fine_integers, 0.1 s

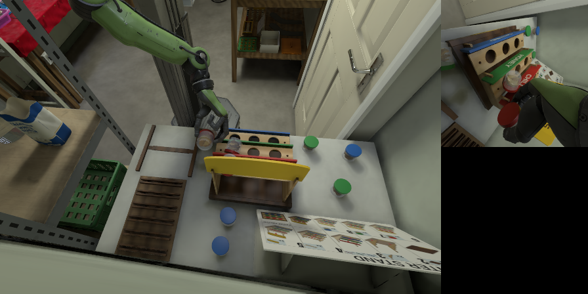R 322 -596 189, -13 -82 -56, 95 6 -31, 45, tips 15 16 124, 24 76 125, 6 77 125, -10 42 56. Base. Camera 511 -930 741, -21 48 -85, 95 32 -6
32221,-59619,18871,15068,19010,-11263,4505,1532,1639,12428,2392,7638,12548,632,7652,12547,-986,4210,5605,0,0,0

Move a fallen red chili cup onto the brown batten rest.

28383,-60164,15336,14971,20280,-11096,3024,1611,2828,12243,2364,6972,12457,616,7149,12435,-984,4214,5598,-2,0,4
